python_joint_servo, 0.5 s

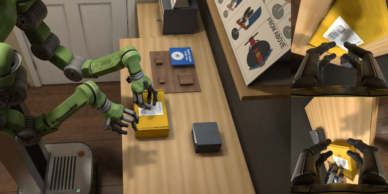R joints -10 -39 59 108 131 112 -22, 480 -182 163, 61 -10 -79, -78 13 -62, 39, tips 18 -28 146, 18 28 146, -18 28 146, -18 -28 147. L joints -20 11 28 86 149 125 23, 568 -33 119, 30 -34 -89, 74 67 0, 19, tips 18 18 147, 18 -17 146, -18 -17 147, -18 17 147. Torso joints 708. Base. Camera 484 -934 1249, 5 64 -77, 100 -7 1
right.servo_j([-0.169, -0.678, 1.037, 1.888, 2.292, 1.963, -0.383])
right.gripper.move(0.039)
right.move_thumb(0.018, -0.028, 0.146)
right.move_index(0.018, 0.028, 0.146)
right.move_middle(-0.018, 0.028, 0.146)
right.move_ring(-0.018, -0.028, 0.147)
left.servo_j([-0.341, 0.184, 0.487, 1.507, 2.599, 2.178, 0.400])
left.gripper.move(0.019)
left.move_thumb(0.018, 0.018, 0.147)
left.move_index(0.018, -0.017, 0.146)
left.move_middle(-0.018, -0.017, 0.147)
left.move_ring(-0.018, 0.017, 0.147)
torso.move(0.708)
base.move(0.000, 0.000, 0.000)

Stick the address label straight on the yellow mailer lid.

right.servo_j([-0.167, -0.672, 1.035, 1.883, 2.294, 1.961, -0.382])
right.gripper.move(0.040)
left.servo_j([-0.354, 0.117, 0.440, 1.551, 2.654, 2.075, 0.456])
left.gripper.move(0.018)
left.move_thumb(0.018, 0.017, 0.147)
left.move_index(0.018, -0.018, 0.147)
